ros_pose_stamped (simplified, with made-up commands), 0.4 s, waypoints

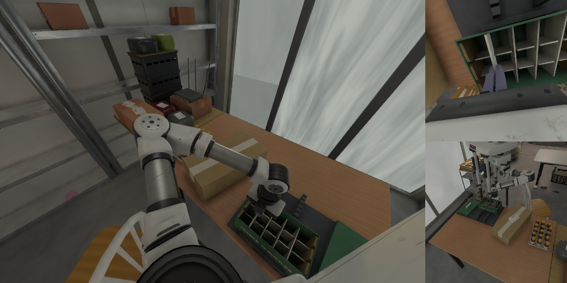R 401 -275 108, 0 0 -100, -89 -45 0, 2. Base. Head -21 41. Camera 249 -30 669, 70 -26 -66, -35 -94 0
pose: {position: {x: 0.4008, y: -0.2747, z: 0.1077}, orientation: {x: 0.852, y: -0.524, z: 0.000, w: 0.000}}
gripper: {position: 0.0017}
base: {forward: 0.0000, left: 0.0000, turn_left: 0.000}
head: {pan: -0.359, tilt: 0.722}

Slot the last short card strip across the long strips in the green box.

pose: {position: {x: 0.4007, y: -0.2748, z: 0.0664}, orientation: {x: 0.852, y: -0.524, z: 0.000, w: 0.001}}
gripper: {position: 0.0000}
base: {forward: -0.0001, left: 0.0002, turn_left: 0.000}
head: {pan: -0.356, tilt: 0.722}
